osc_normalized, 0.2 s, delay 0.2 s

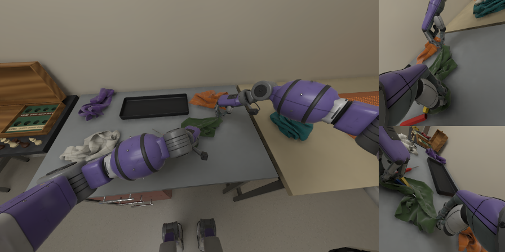R 531 -196 862, 4 6 -100, 57 82 7, 0, tips 17 46 121, 23 56 126, 6 51 123, -10 43 56. L 398 -45 831, 0 0 -100, -91 42 0, 0, tips 14 -41 124, 25 -48 125, 2 -49 125, -10 -43 56. Base. Head -5 55. Camera 142 -6 1342, 57 -5 -82, -9 -100 0

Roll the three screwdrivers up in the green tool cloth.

[-0.001, -0.052, -0.017, 0.000, 0.001, -0.011, 1.00, 0.000, 0.000, 0.000, 0.000, 0.000, 0.000, 0.000, 0.000, 0.000, 0.000, 0.000, 0.000, -0.008, -0.088, -0.007, 0.000, 0.000, -0.018, 1.00, 0.000, 0.000, 0.000, 0.000, 0.000, 0.000, 0.000, 0.000, 0.000, 0.000, 0.000, 0.000, 0.000, 0.000, 0.000, 0.000, 0.000]
